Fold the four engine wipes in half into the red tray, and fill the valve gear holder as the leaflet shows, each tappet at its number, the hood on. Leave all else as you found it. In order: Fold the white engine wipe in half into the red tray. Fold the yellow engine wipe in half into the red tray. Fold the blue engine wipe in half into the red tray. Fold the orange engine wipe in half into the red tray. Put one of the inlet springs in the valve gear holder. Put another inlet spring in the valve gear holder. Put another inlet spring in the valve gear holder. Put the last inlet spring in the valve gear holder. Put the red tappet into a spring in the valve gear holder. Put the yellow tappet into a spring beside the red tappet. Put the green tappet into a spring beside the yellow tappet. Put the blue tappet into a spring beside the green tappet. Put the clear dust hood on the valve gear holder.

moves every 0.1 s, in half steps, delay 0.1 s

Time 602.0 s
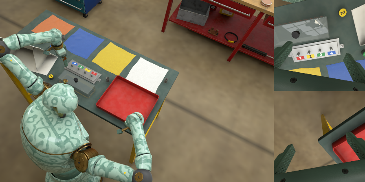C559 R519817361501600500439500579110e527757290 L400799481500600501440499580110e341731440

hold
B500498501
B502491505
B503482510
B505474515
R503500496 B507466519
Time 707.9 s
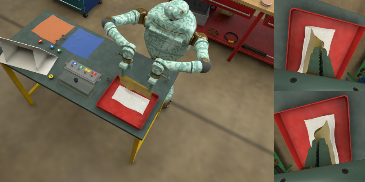C559 R501816466484594470544533583003e473771545 L546818442483594470456466417003e628769462

R464504440487500509500 L469506437485500505500
R464504440487502509500 L469504437484500508500
R464504442485502510500 L472504438484500508500
R464504440485500510500 L472504438484500508500
R464506442487500509500 L470504439485498505500
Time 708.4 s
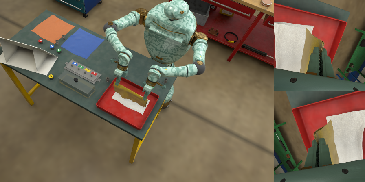C559 R492818449478588459542547578003e476777539 L537819425477589459458454422003e621775462

R464508442487500509500 L470506439485498505500
R465508443485500510500 L470508439484500508500
R466510445484502508500 L473510440484500508500
R466512445487502506500 L474512444487500506500
R468518449492500506500 L476516447488498504500
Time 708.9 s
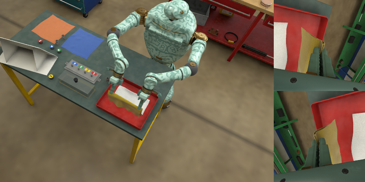C559 R483821433473581448538558572003e483783532 L528822409472581449462442428003e611781464

R472520458492500506500 L479518452490498503500
R476520465 L482518460493500504500
R480514474495502503500 L489514470495500503500
R487510482 L496510478494498501500
R492504493497500504500 L499504489
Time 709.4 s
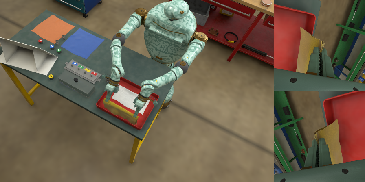C559 R477826421471578444537563568003e493788525 L522827397469577445463437432003e597787471

hold
hold
L504498498
hold
R497500504 L504502500
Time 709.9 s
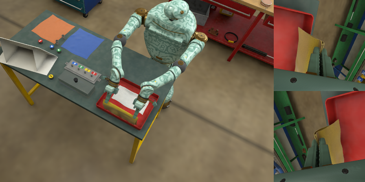C559 R477827420470577443536564568003e494788524 L521828396469577443464436433003e595788473

R499506507 L505506502
R501512511 L509512505
R502516513 L509518509
R504520518 L511520513502500499500
R506522521502502499500e478502513 L514520515e529498481
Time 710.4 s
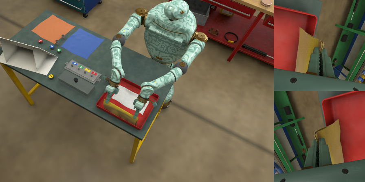C559 R477830421470576443536564568003e492790525 L522831398469576443464435433003e598789470

R508520525504502498500 L514520520501498497500
R511516526504500498500 L517516521503498496500
R510516529504500498500 L518516522
R510516529504502498500 L517514525504500498500
R512516530504502500500 L519516524505500497500
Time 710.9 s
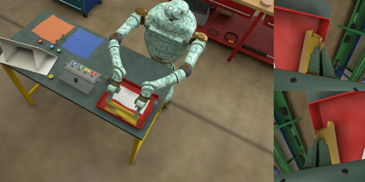C559 R480835427471578444536563569003e485791529 L524836403470578445463437431003e606789466

R512516528504500498500 L518516522
R509518527504500498500 L515518522503498496500
R508520525504502498500 L514520520503498496500
R510522524505502497500 L514522520503498496500
R509524522 L515522517504500498500
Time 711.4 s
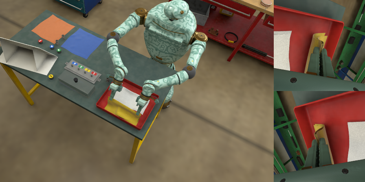C559 R484840434472580447538560571003e481792533 L528841409472580448462440429003e611790464

R507526523504500500500 L515522517504500498500
R507526523504500500500 L513524518503498496500
R509522522504500498500 L513522518503498496500
R510522524 L516520519
R507520523 L515518517502500499500
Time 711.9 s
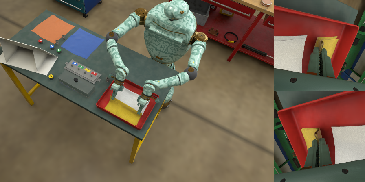C559 R487847439474582450538557573003e479795535 L530848414473582450461443427003e615792463

R506516521503502501500 L512516516
R504512516 L511512513
R502508513 L509506509
R500504509 L507502505
hold
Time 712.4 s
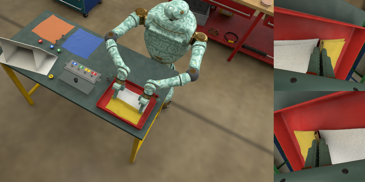C559 R489851443474583450539556573003e477797537 L533851418473583451461444427003e618793462

hold
R497496504500500500515 L504498498499498498515
Re498490501 L504496498
R501494502 L499494503
R503492501 L500494504
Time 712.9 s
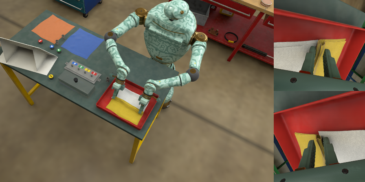C559 R488851444474583451539556573018e476796538 L533851418474583450461444427018e618793462

R504490504 L504490507
R505484511500500500506 L505484511500500500506
R509478518 L508478516
R510474520 L509472518
R511470517 L511470517e513474496
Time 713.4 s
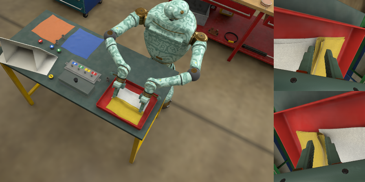C559 R489848446474583450539556573024e475794539 L534848420474583450461444427024e619791461

R511468517500500500505 L510468520502500499505
R513458527 L513458527
R520450535502502499506 L518450536502500499506
R527458545507500496500 L525458546507500496500
R530472552514500493505 L528472553514500493505
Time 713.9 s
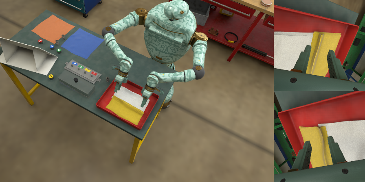C559 R493838452474583451539556573035e472788542 L538838427474583451461444427035e624783460

R532482556518500491500 L530482556518500491500
R532484560520500490506 L532484560520500490506
R535484563522500489500 L534484564520500490500
R538486564521500488505 L537484566522500489505
R540488567521500488500 L539488570522500489500
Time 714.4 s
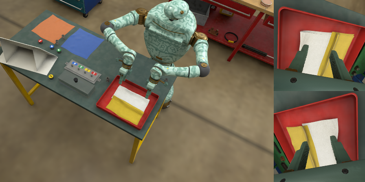C559 R502832468481591464543541581046e469781546 L547832442480591464457459420046e630776460

R541490569522500489506 L540490572522500489506
R543490573520500490500 L541490574521500488500
R546492575522502489506 L544492576521500488506
R548494579522502489500 L547492582522500489500e519472506
R548494579521500488505 L548492583522498489505
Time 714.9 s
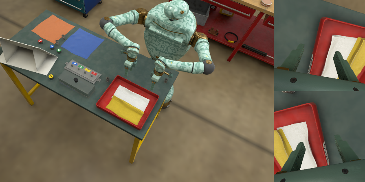C559 R513830487490598482546521586063e468774549 L558830462490598482453479414063e635770461

R546496580519500488500 L547494582520498490500
R544496576518500491500 L545498578518500491500
R538498559514500493500 L537498562514500493500
R528500542513500494500 L527498545511500495500
R513500522 L512500525507500496500
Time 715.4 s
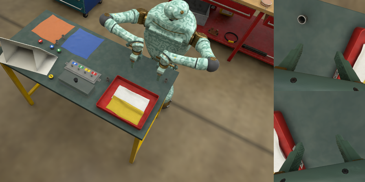C559 R524829507498600497547504588068e468769552 L571829482498600497453496412068e641764463

hold
L501500502
hold
hold
B500497500
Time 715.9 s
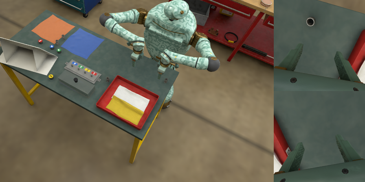C559 R526829510500600500547500588068e468769552 L572829485500600500453500412068e641764463

B500492500
B499486500
B499480500
B499475499
B498470499
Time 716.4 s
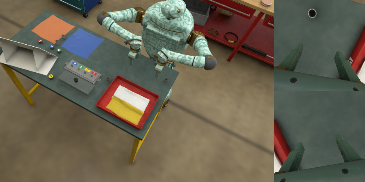C559 R520829513500600500547500588068e463769555 L566829488500600500453500412068e636764465

B498465499
B498460500
R499498503 B498457499
B498453499
B497449499
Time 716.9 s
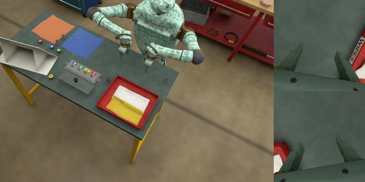C559 R501829524500600500548500588068e446768566 L547829499500600500453500412068e618764475

B497445499
B497442499
B497441499
B497439499
B497437499
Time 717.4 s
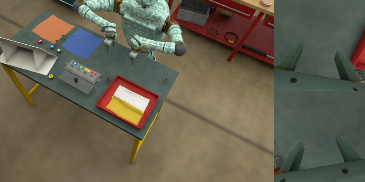C559 R474829540500600500548500588068e419768582 L520829515500600500452500412068e592764491

B497437499
B496438498
B496437498
B497437499
B497439499
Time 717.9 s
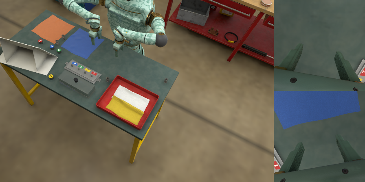C559 R444829559500600500548500588068e389768600 L490829533500600500452500412068e561764508

B497442499
B497445499
B497447499
B498450499
B498454499
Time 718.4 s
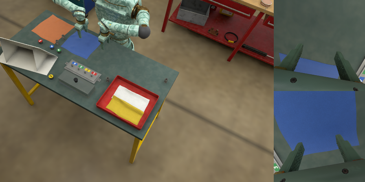C559 R417829575500600500549500587068e362768617 L463829550500600500451500413068e534764525

B498458499
B498463499
B498468500
B498473500
B499478499
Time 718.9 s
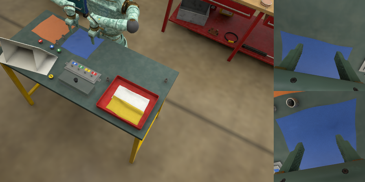C559 R399829586500600500549500587068e343768629 L444829561500600500451500413068e514764536

B500483499
B500489500
hold
hold
hold
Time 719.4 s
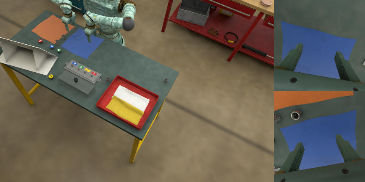C559 R393829589500600500549500587068e336768633 L439829564500600500451500413068e507764540

hold
hold
R496514502500500500497 L496512502500500500497
R492530502500500500492 L495528503500500500492
R487542502500498500500 L493542504498498501500
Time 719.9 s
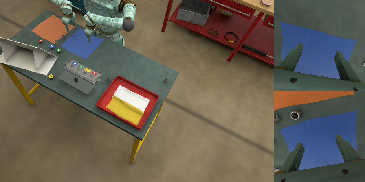C559 R393831589500600500549500587068e336769633 L438831564500600500451500413060e507765540

R487548502500498500485 L493548504497498499493
R493552504 L495552503
R495554503500498500484 L496552502
R496554502 L498552501
R498552501 L501552502498498501500
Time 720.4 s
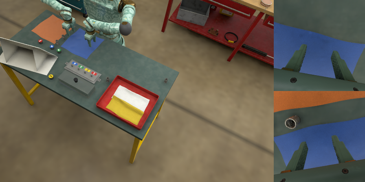C559 R390845589500600500547500588052e334779633 L436844564500600499452500412053e502773538

R501544502 L501546502
R501534502 L501536502
R500524500 L502524499
R501516502 L503516501
R501510502498500501500 L501510502
